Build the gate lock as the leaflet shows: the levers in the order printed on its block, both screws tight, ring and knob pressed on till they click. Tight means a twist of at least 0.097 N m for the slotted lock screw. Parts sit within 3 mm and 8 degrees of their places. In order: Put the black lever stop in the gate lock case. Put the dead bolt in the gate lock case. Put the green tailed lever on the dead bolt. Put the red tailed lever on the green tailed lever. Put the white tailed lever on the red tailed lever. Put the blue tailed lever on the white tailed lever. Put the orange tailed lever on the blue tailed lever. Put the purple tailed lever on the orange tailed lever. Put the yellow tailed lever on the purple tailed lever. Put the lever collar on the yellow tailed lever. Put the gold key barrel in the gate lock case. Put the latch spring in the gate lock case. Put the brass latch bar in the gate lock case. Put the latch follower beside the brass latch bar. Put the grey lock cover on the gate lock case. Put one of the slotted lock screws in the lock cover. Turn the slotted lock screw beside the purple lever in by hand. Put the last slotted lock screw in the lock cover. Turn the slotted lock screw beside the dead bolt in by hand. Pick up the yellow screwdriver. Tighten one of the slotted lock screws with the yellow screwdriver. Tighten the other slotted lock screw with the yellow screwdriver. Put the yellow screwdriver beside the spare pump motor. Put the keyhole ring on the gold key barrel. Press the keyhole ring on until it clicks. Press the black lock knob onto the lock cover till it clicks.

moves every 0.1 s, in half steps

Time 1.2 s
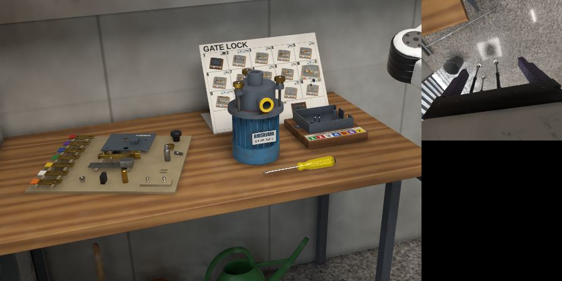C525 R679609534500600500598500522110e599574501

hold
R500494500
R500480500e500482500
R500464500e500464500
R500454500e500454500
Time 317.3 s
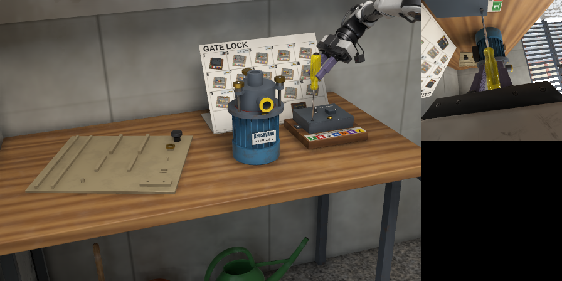C525 R569616603433564462550501413026e619551540

hold
hold
R500504500
R500506500500504500500
R498506500500518500500e495520470
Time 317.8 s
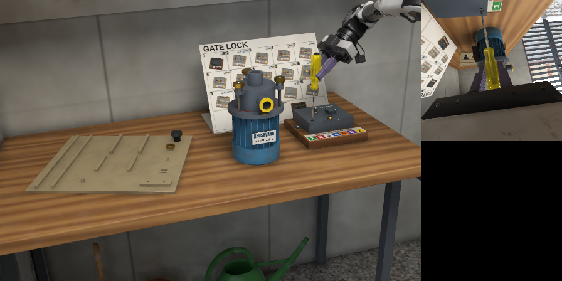C525 R569616603431563464548501412026e619551540

R498506502500532498500e494528448
R498508502500538498500e497534434
R498506502500540500500e503528435
R500500500500492500500e501490512
Re498482540
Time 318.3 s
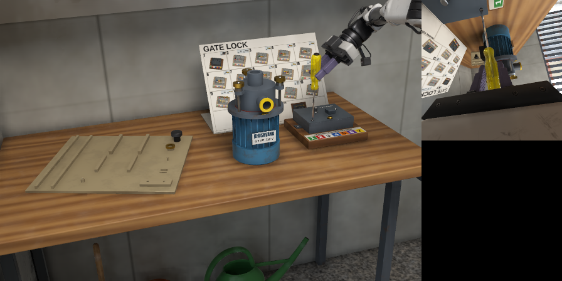C525 R569616603427563473536502407026e618556530

hold
hold
hold
R500494502500494498500
R500486502500490500500
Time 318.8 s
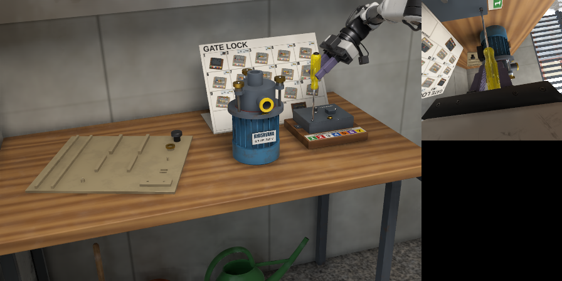C525 R569615604429564470539501408026e618555534

R500470502500492500500
R502458500500500500500
R505460506500516500500e509486477
R508472513500534500500e505510453
R515488526500560500500e501544421
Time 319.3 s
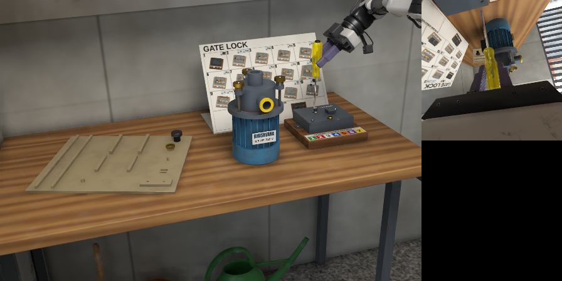C525 R570607606425564482524501403026e619553530

R522496536500582500500e511550396
R527498539500594500500
R531498541500596500500
R537500540500598500500
R538502538500596498500
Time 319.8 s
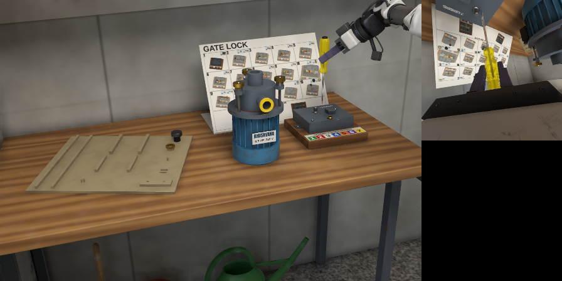C525 R578607616438565544443500418026e626564504

R536500532500588500500
R533498526502578500500
R531498525502572500500
R531498523502570500500
R530498521500570500500
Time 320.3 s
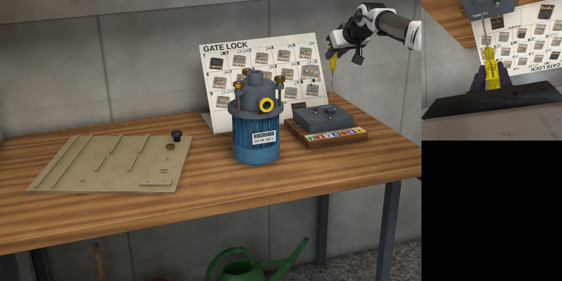C525 R587607623481565574403500474026e629572495

R532500521500570500500
R534500518500574500500
R532504515500568500500
R523510511500550500500
R515520506500528500500
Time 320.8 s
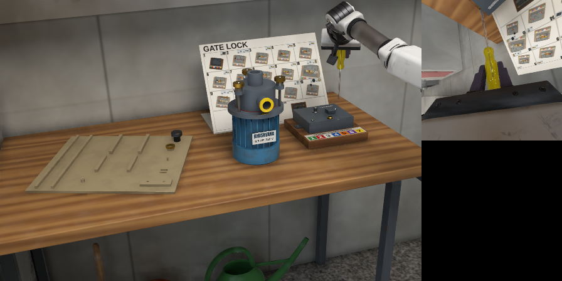C525 R595608627523564573404501530026e621590505

R506528501500512500500
R500526500
hold
R500504500
hold
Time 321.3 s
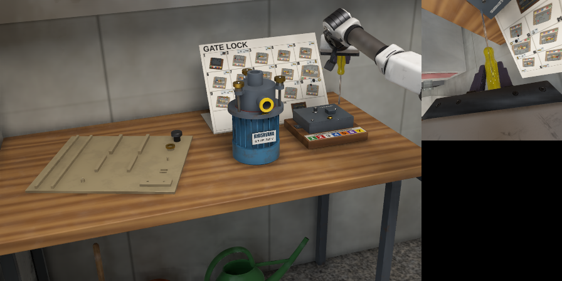C525 R595612627525565572405501532026e621593507

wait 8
R498500498
R494502499
R492504499500502500500
R492504501
R492504501
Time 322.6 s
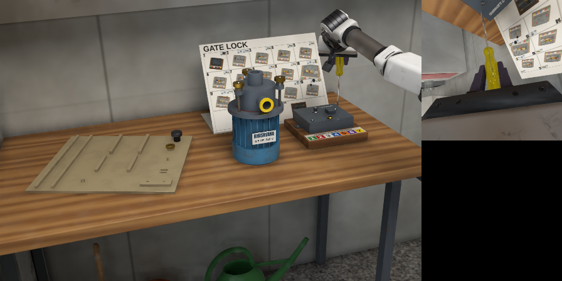C525 R594613627526565572406501533026e621594507

R492506499502502500500
R494506499
R496508500
R498510502
R500510502
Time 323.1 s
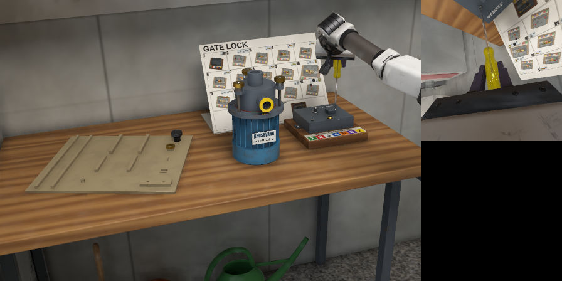C525 R592615627526564572406500534026e620596508

R500510502
R500510502
R500500500
hold
hold
